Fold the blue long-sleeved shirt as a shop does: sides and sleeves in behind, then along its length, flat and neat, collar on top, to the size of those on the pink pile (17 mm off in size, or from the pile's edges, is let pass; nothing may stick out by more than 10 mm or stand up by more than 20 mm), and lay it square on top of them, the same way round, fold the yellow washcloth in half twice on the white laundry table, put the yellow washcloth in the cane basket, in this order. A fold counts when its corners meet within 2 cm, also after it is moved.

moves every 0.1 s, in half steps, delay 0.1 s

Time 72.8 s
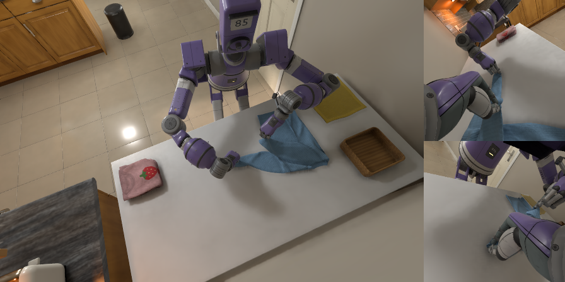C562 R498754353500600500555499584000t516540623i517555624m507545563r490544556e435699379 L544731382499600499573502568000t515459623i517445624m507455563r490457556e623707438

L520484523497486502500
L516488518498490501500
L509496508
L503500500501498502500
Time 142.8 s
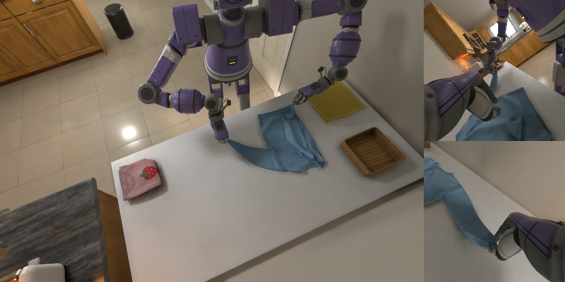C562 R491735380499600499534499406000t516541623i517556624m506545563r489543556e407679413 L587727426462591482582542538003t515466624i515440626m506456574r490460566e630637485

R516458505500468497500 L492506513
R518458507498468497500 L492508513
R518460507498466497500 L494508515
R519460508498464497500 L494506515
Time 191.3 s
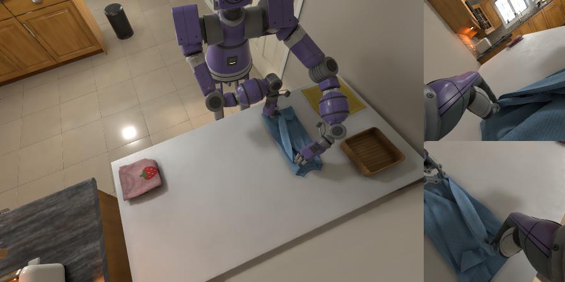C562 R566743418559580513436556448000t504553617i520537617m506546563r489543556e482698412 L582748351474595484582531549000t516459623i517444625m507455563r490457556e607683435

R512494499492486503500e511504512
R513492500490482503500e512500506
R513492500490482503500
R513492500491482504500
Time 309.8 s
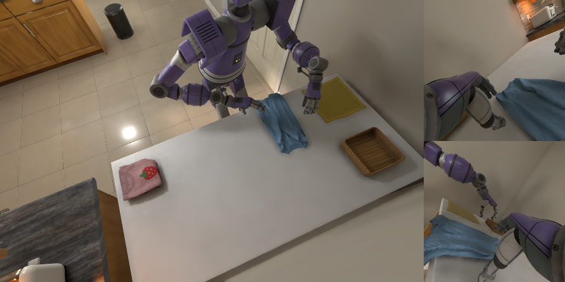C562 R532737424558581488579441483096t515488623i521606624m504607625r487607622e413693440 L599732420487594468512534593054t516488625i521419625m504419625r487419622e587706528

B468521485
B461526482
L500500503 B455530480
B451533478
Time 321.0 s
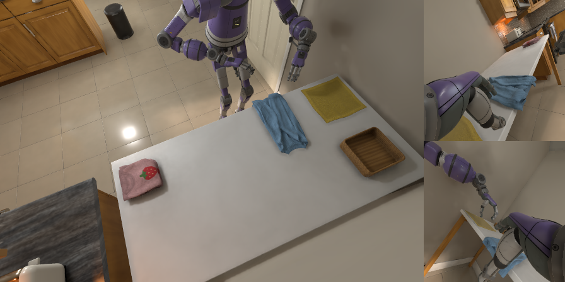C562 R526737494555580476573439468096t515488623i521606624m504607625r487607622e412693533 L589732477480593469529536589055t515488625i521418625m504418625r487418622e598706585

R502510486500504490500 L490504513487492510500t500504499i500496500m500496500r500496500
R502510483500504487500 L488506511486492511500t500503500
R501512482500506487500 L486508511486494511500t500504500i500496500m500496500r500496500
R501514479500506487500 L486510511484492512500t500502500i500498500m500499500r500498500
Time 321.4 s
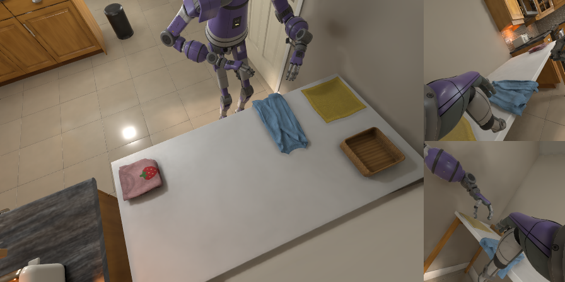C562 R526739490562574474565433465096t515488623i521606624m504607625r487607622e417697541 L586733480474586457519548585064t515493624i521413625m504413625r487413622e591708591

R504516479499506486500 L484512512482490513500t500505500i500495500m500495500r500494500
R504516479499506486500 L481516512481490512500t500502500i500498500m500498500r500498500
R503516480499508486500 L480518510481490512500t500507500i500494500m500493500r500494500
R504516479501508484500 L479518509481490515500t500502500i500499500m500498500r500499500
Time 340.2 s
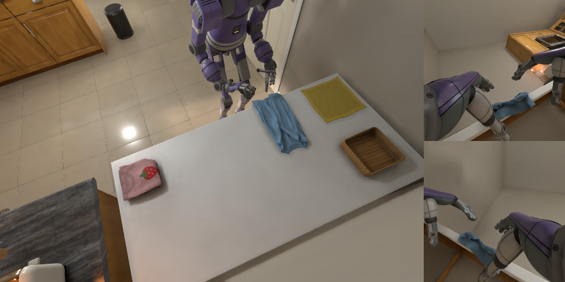C562 R533757470577534446528406480096t515488623i521606624m504607625r487607622e451727548 L562757482485534407505594534096t515512623i521395624m504394625r488393622e546727591

Re492518506 Le497518512
Re494514505 L500502500e499514508
R501502502 L500502500500500500500e500508503
R501502502
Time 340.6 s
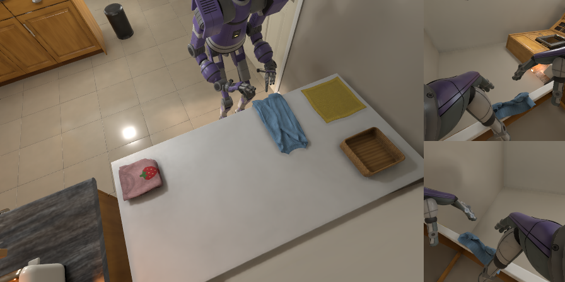C562 R533757470577534446528406480096t515488623i521606624m504607625r487607622e449730549 L562757482485534407506594534096t515512623i521395624m504394625r488393622e546730593

hold
hold
hold
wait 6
R496504498498500497500t500501500i500498501m500498500r500499500 L504502502497502500500t500499500i500501500m500501500r500502500
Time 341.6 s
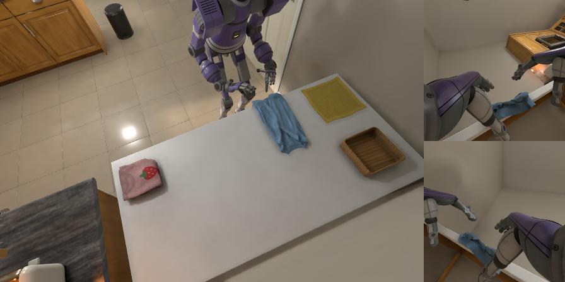C562 R534757470577534446528406480096t515488623i521606624m504607625r487607622e449730549 L562757482485534407505594534096t515512623i521395624m504394625r488393622e546730592

R492506496495500494500t500502501i500497501m500497500r500497500e499504488 L507504502494504502500t500497501i500502501m500503500r500503500
R492510493494500492500t500502501m500497500e497506480 L510504503490504503500t500493502i500502501m500502500
R493512490494500492500t500504501m500498500e502510476 L510504500490506503500t500496501m500502500r500502500
R494512489493500490500t500505501m500499500r500498500e508512474 L512504496488506504500t500495501r500503500
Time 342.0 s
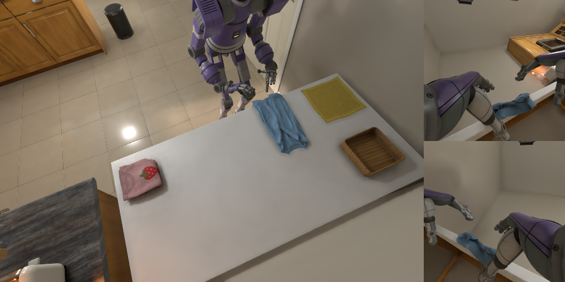C562 R532759469579527445522404484096t515490624i521601626m504604625r487604622e449731546 L563758483481528406505596527095t515507625i521398626m504396625r488396622e549732590

R495512486492500489500t500512503i500498501m500498501r500495500e511514469 L512504493485506504500t500488502i500505501m500504500r500504500
R498512484490500487500t500503500i500498500m500495500r500496500e513516465 L511504492485508504500t500499500i500502500m500505500
R501510482492500486500t500501500r500496500e517516462 L512504489487508502500t500492501i500501500m500503500r500503500
R504508479492500486500i500498499r500497500e521516459 L511504484485508504500t500504499i500493498m500502500
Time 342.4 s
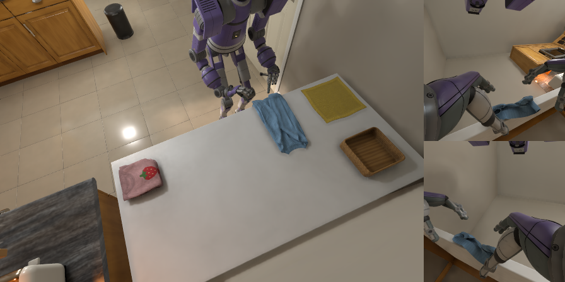C562 R531761466581517443514401490086t515498626i521599626m504600626r487599622e452735538 L566758481476518405503598518083t515501626i521405627m504400625r488400622e554735583

R506510478490500487500t500501499i500497499m500495500r500495500e526514455 L511504482485508504500t500500499i500495498m500505500r500505500
R506510475490500487500i500497500m500495500e530514454 L511504479485508504500
R509506476490500487500t500503500i500495500m500495500r500496500e534514456 L511502479485508504500t500499499i500501499m500505500r500505500
R512504476492500489500t499503500i500498500m499500500 L510502477485508504500t500498500i500503499m500501500r500501500
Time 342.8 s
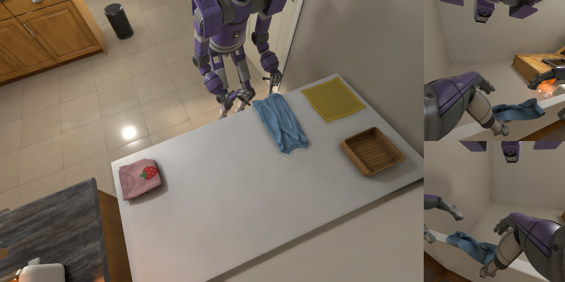C562 R533762460582502442502400499081t516498625i521595626m504594625r487594622e459738528 L568758476469504405501600504081t515501625i520405627m504405625r488405621e559738573

R513502475493500490500t500511501i500493501m500497500 L512502476485508504500t500490501i500498500m500503500r500501500
R517502472t500501500i500499500m500498500r500499500 L509502473t500498500i501492498r500502500
R523500470t500506500i500496500m500497500 L507500470497502502500i501497498
R525500471t500516500i500490500m500494500 L505498466i500505499
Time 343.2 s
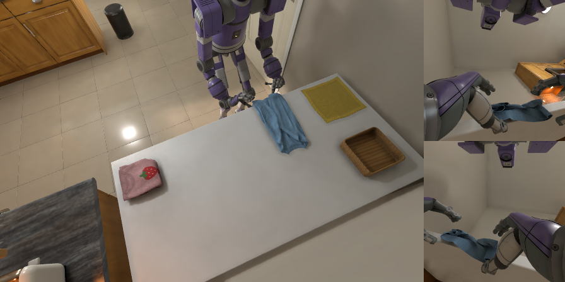C562 R536762455582497443497400502072t515504625i521590626m504592625r487593622e466739521 L570758471466497406499600497076t515496625i521401626m504408625r488407621e563739563

R525500471t500502500i500499500m500499500 L504498462t500497500i500505500m500502500
R524498472t500494499i500504499m500502500 L502498463t500482500i500504502m500505500
R520498477t500488499m500503500 L501498469t500501500i500499500m501500500
R513500488 L501500482i500502499m500498500
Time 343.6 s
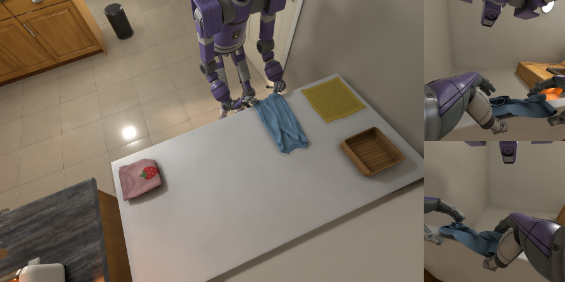C562 R542762448582497443498400502071t515505625i521590625m504591625r487592622e470739515 L571758463466496406498600497064t515488625i521407627m504411625r488408621e565739555

Lm500497500
Li500501499
hold
hold
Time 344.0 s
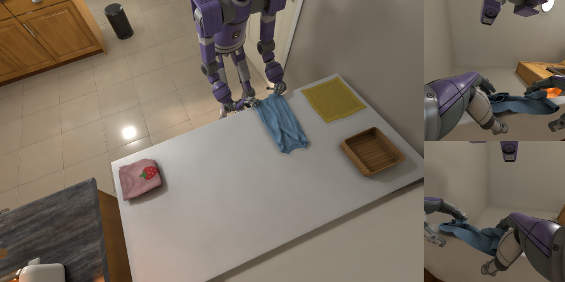C562 R543762448582497443498400502075t515502624i521591625m504591625r487592622e471739515 L571758462466497406499600497075t515498625i521408626m504408625r488408621e565739555

hold
R499500498
hold
R499500498
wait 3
R502500496499500498500
R504498492 L499498498
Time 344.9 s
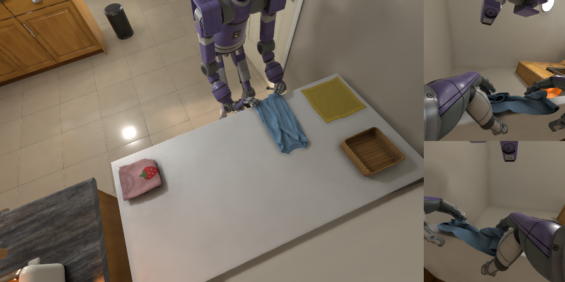C562 R542762447582497443497400502075t515502624i521591625m504591625r487592622e471739514 L571758462466497406499600497075t515498625i521408626m504408625r488408621e565739555

R504498489 L498498497499502498500
R504498489502500499500 L498496497
R506498491 L500496497500500500500
R506496491
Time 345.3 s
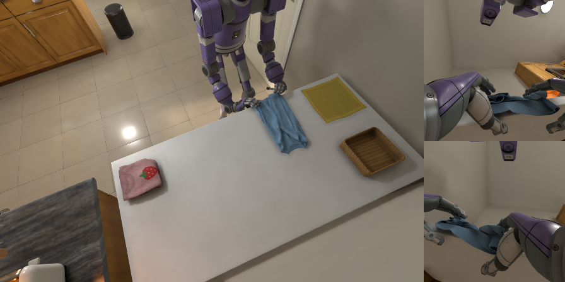C562 R544761445582496443496400502075t515502624i521591625m504591625r487592622e473739512 L571757461465496406499600496075t515498625i521408626m504408625r488408621e565739555

R502492496 L500496500
R500490500
R498492504 L500496503
R496492505 L500496503
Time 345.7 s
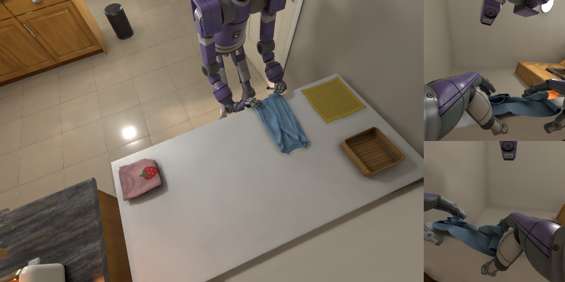C562 R544760445582496443497400502075t515502624i521591625m504591625r487592622e472739513 L570756462465496406499600497075t515498625i521408626m504408625r488408621e564739555

R494494509 L500496503
R496496511 L498498504
R496496511 L498498504
R496498511 L498498504
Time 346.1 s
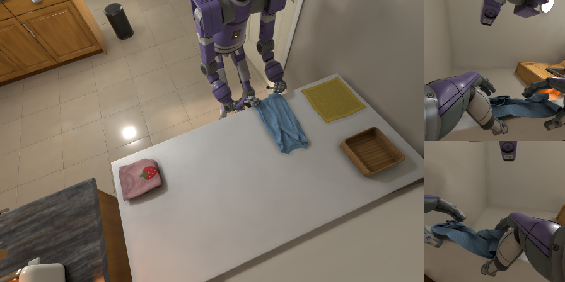C562 R543758447582496442497400502075t515502624i521591625m504591625r487592622e470739516 L570756462465496406499600497075t515498625i521408626m504408625r488408621e564739557

R497498510 L498498504
R497496510 L498498504
R496496508 L498498504
R496494508 L498496504502500499500
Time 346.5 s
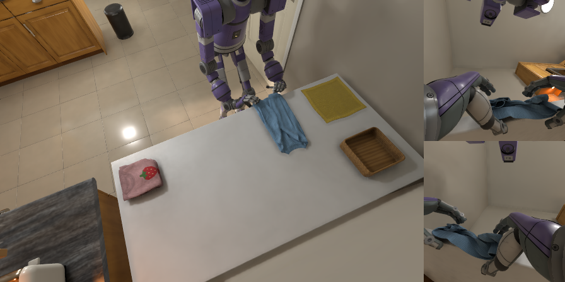C562 R542758449582496442497400502075t515502624i521591625m504591625r487592622e468739518 L570755463465496406499600496075t515498625i521408626m504408625r488408621e563740558

R497494510501500502500 L498496504e504500515
R497494510 L498496504
R496494511501500502500 L498496504502500499500
R496492508501500502500 L497496502
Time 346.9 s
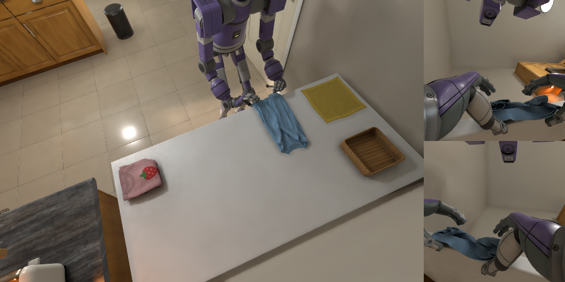C562 R541756451582498442498400501075t515502624i521591625m504591625r487592622e466739521 L569754464465498406500600498075t515498625i521408626m504408625r488408621e563740560

R496492505501500502500 L497496502503500500500
R496492505501500502500 L500494503503500500500
R499490506 L500492503
R499488506501500502500e482498506 L500492500502500499500
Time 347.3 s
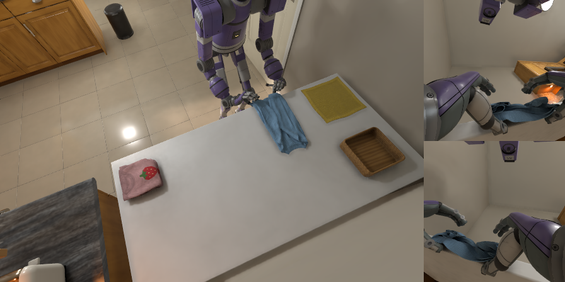C562 R541754452582499442499400500075t515502624i521591625m504591625r487592622e463739524 L569753465465499406500600499075t515498625i521408626m504408625r488408621e563739563

R500490503502500503500e478496504 L499492498503500498500
R500488503502500503500e482496506 L499490498504500499500
R500488503501500504500e485496507 L500490500504500499500
R500488503502500503500e485498507 L502490499
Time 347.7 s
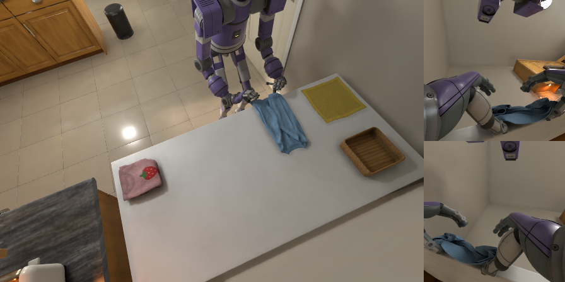C562 R541752453582503442502400498075t515502624i521591625m504591625r487592622e459738525 L569751464465503406501600503075t515498625i521408626m504408625r488408621e562739565

R500488500502500503500e484498505 L500490497503500498500
R500488500502500503500e485496504 L499490496506500498500
R501488502502500503500e485496504 L499490498506500498500
R503488500504500505500e485496504 L500490497504500499500
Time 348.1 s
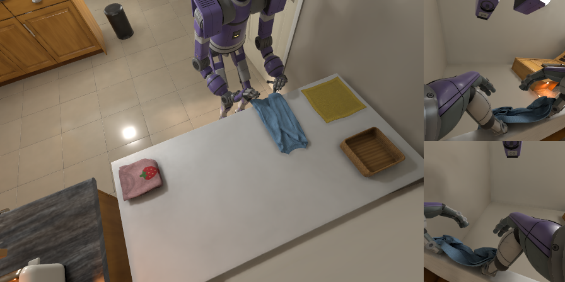C562 R541749453582506442504400496075t515502624i521591625m504591625r487592622e456737526 L569749464465507406503600506075t515498625i521408626m504408625r488408621e562739568

R502488499504500505500 L500490497506500498500
R502488499504500505500 L500490497506500498500
R502492499 L499494498
R500498500
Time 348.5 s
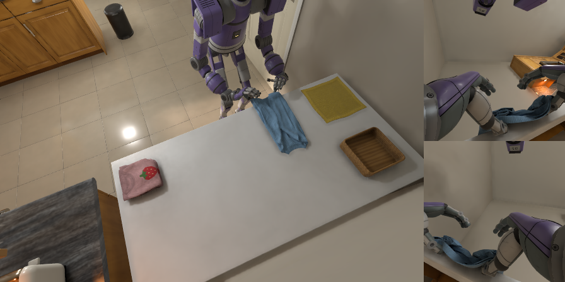C562 R541747453581510443508400494075t515502624i521591625m504591625r487592622e453737527 L569747463465510407504599510075t515498625i521408626m504408625r488408621e562739569

hold
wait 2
R502502499500500503500t500501500i500498501r500497500 L500502500502498499500t500497500i500503500m500502500r499503500
R500504497501500504500t500507501i500494501m500498500r500493500 L500504500t500493500i500504500r499506500
R500504497502500503500t500503500i500496500r500498500 L500504500502500499500t500499500i500501500r500502500
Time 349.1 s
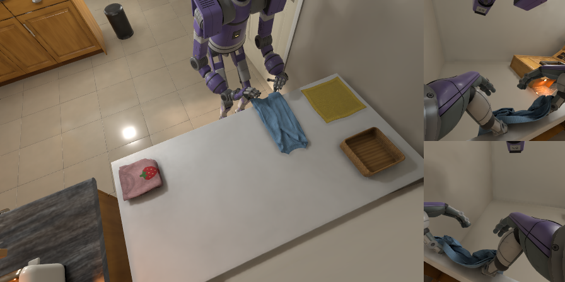C562 R541748453581511443509401494074t515502624i521590625m504591625r487591622e453737527 L569748463466511407504599510073t515497625i521410626m504409625r487409621e562739570

R502504499502500503500t500504500i500496500m500495500r500495500 L500504500503500500500t500496500i500504500m500505500r500505500
R500504500t500502500i500497500m500495500 L500504500504500499500t500497500i500504500m500505500
R500504500501500502500t500503500i500495500m500495500r500495500 L500504500m500505500r500505500
R500504500501500502500t500504500m500495500r500497500 L500504500502500499500t500496500i500505500m500505500r500504500
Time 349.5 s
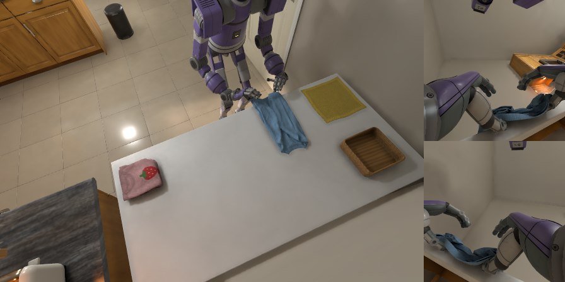C562 R541749452581513443511401493064t515507625i521585626m504586625r487585622e453737527 L569749463466513407505599512063t515492625i521414625m504414625r487415621e562739570

R500504500501500502500i500496500m500495500r500495500 L500504500502500499500t500496500i500505500m500505500r500505500
R500506500502500503500t500503500i500497500m500495500 L500504500502500499500t500496500i500505500m500505500
Rt500504500i500495500m500495500r500495500 L500504500502500499500t500496500i500505500m500505500r500505500
R500504500501500502500m500496500 L500506500504500499500t500496500i500504500m500504500
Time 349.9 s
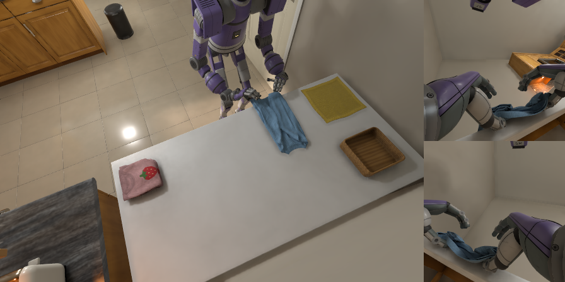C562 R541750452581515443513401491053t515511625i521579625m504580625r487580622e452736527 L569750463466515407505599514052t515488625i521420626m504421625r487420621e562739570

R500504500501500502500t500504500i500495500m500495500r500495500 Lt500496500i500505500m500505500r500505500
R500504500501500502500t500504500 L500504500502500499500t500496500i500504500
R500504500501500502500t500504500i500495500m500495500r500495500 L500504500502500499500t500496500i500505500m500505500r500505500
R500504500501500502500t500505500i500497500 L500504500t500496500r500503500
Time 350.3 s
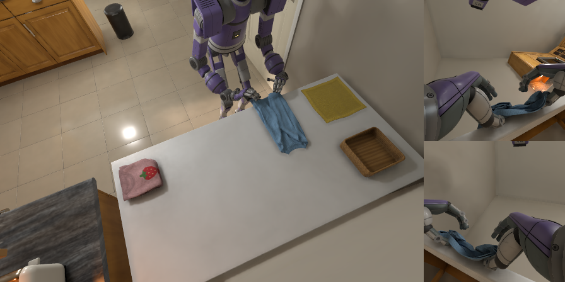C562 R541751452581517443514401490044t515516625i521574625m504574625r488574622e452736527 L569751463466517407506599516042t515483625i521426626m504426625r487426622e563739571

R500504500502500503500t500505500i500495500m500495500r500495500 L500504500502500499500t500495500i500505500m500505500r500505500
R500504500t500505500i500497500r500497500 L500504500502500499500t500495500r500503500
R500504500501500502500t500505500i500495500m500495500r500495500 L500504500504500499500t499495500i500505500m500505500r500505500
R500504500501500502500t500505500r500497500 L500504500t499495500r500503500
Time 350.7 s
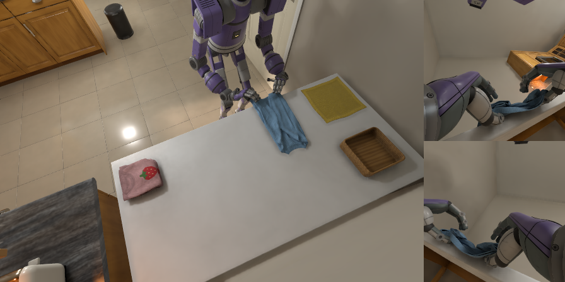C562 R541752452580519443515402489034t516521625i521570625m504570625r488570622e452736527 L569752463466518408507598517033t516479625i521430626m504430625r487430622e563739571

R500504500501500502500t499506500i500495500m500495500r500495500 L500504500502500499500t499495500i500505500m500505500r500505500
R500504500501500502500t499506500r500497500 L500504500502500499500t500494500i500503500r500503500
R500504500501500502500t500506500i500495500m500495500r500495500 L503504500t500492498i500505499m500502499r500506500
R500504500502500503500i500499500m500499500 L500504500502500499500t501480494i500511497m500506498r500507500
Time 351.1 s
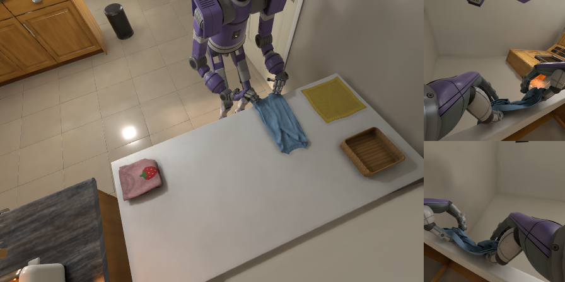C562 R541753452580520444517402488021t515528625i521564626m504564625r488565622e452736527 L569753463466520408507598519021t516472625i521436625m504436625r487436622e563738571

R500504500t501510497i500494498m500497499r500493500 L500504500t502470488i499518494m500509497
R498504501501500502500t500503500i500497500m500497500r500498500 L500504500503500500500t501482493i500511496m500506498
R498504501t500504499i500498500m500499500r500496500 L501504502504500499500t501494499i500505499m500502500r500503500
R500504500501500502500t501514495i500493497m500496498 L501504502t501494498m500502500
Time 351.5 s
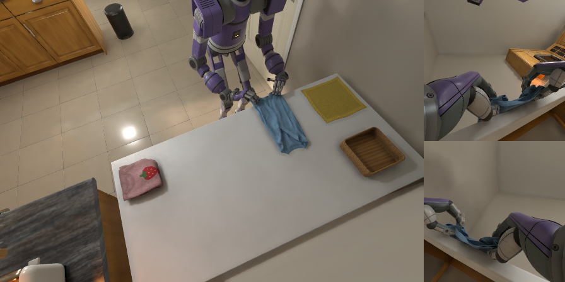C562 R541754453580522444518403487012t516534624i521560625m504561625r488560622e451736527 L569754463467522408508598521002t516459621i521443624m504441623r487441622e563738572

R500504500t503529487i499484493m500491496r500496500 L500504500502500499500t501492497i499507498m500503499r500503500
R500504500500500503500t504532484i499481492m500489496 L500504500502500499500t501490496i499509497m500505499r500503500
R498504501501500504500 L501504502t501489496
Lt501488496i500510497
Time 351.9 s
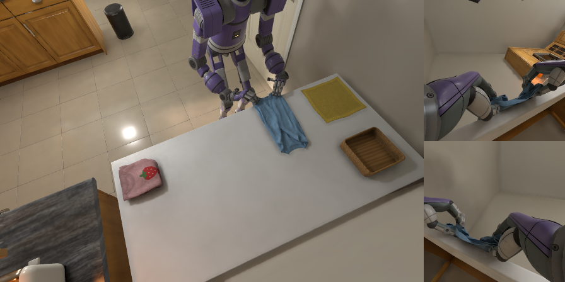C562 R541755453579524444520403486002t516541622i520558624m504556624r488556622e451736528 L569755463467524409509597522002t516460621i520443624m504442624r487445622e564738572

Rt504529485i500480492m501492497r500498500 Lt501487495m500505498r500501500
Rr500497500 Lt502486494i500511496r500502500
Rt504529484i498479491m501491496 Lt502485494i499512496m500506498
Rt504529484i493481492m501489495r500497500 Lt502484493
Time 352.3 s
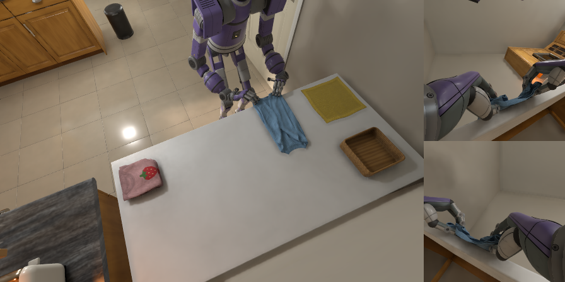C562 R541755453579525444521403486000t516543622i527555624m504557625r487554622e450736528 L569755463467524409509597522002t516460622i521443625m504443624r487446622e564738572

Ri493482492 Lt502483493i499513495
Ri495480491 Lt502481493i499514495m501506498r500502500
L500502500503500500500t502480492i499514494m501507497
Rr500499499 Lt502479491i499515494
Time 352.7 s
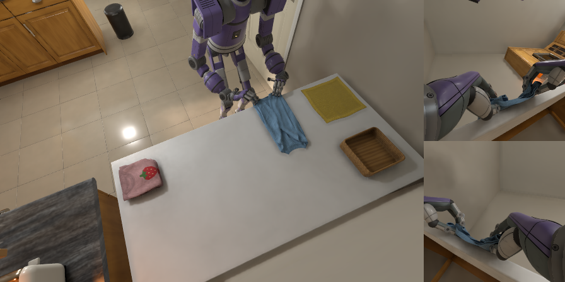C562 R541755453579525444521403486000t515543622i527555625m505557625r487552622e450736528 L569755463467524409508597523001t516459622i520443625m504443625r487447622e564738572

Rt504529484 L500500500500500500500t503478490i500517493m500508496r500502499
Ri492482492
Rr500499500 Lt503477490m501509497
Rm500488495 Lt502476489i498518493
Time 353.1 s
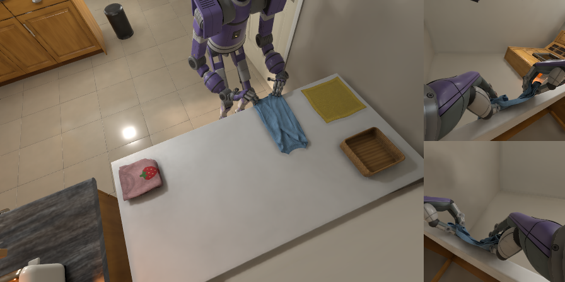C562 R541755453579525444521403486000t515543622i528554625m505557625r487552622e450736528 L569755464467524409508597523001t517459623i523443625m504443625r487448622e564738572

Lt502476488m501509496
Lt502474488i497520492m500510496r501502500
Rt505530484r500499500 Lt502473486m500511495
Lt502472486i496520491r500503500e477502490
Rr500498500 Lt503471486i494521491m501511495e457504480
Rm501488494 Lt503469483i494522489m501512494e456502478
